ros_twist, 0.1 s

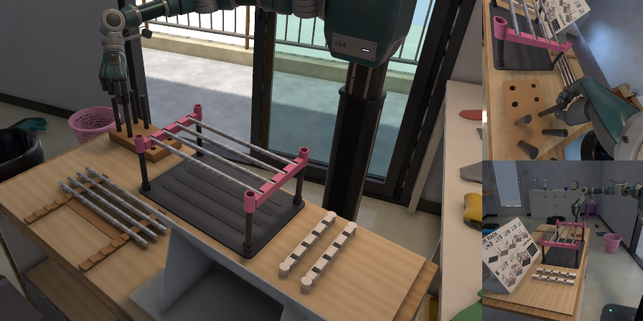R 516 -516 962, -1 0 -100, 69 72 0, 9, tips 15 34 125, 24 59 126, 6 58 126, -10 40 63, -22 39 57. Base. Camera 1190 453 1536, -65 -50 -58, -62 79 2

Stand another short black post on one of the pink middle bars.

twist: {linear: {x: 0.045, y: 0.126, z: 0.141}, angular: {x: 0.00, y: 0.00, z: 0.00}}
gripper: {position: 0.000}
thumb: {thumb_x: 0.000, thumb_y: 0.000, thumb_z: 0.000}
index: {index_x: 0.000, index_y: 0.000, index_z: 0.000}
middle: {middle_x: 0.000, middle_y: 0.000, middle_z: 0.000}
ring: {ring_x: 0.000, ring_y: 0.000, ring_z: 0.000}
little: {little_x: 0.000, little_y: 0.000, little_z: 0.000}
cmd_vel: {linear: {x: 0.000, y: 0.000}, angular: {z: 0.00}}
